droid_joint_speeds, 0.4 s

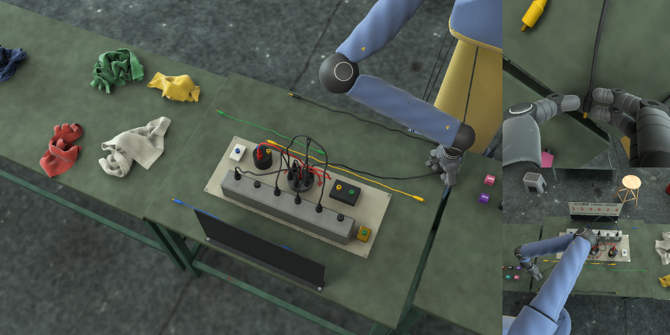R joints 76 20 -115 115 -67 -20 -41, 475 -3 876, -9 1 -100, -71 -70 6, 18, tips 0 -21 159, 15 19 160, -15 19 160. Torso joints 932. Base. Camera 1504 -37 2623, -36 -31 -88, -50 86 -9

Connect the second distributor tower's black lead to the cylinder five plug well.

[-0.03, -0.02, -0.01, -0.02, 0.01, -0.02, 0.00, 0.88, 0.000, 0.000, 0.000, 0.000, 0.000, 0.000, 0.000, 0.000, 0.000, 0.000, 0.000, 0.000, 0.000]
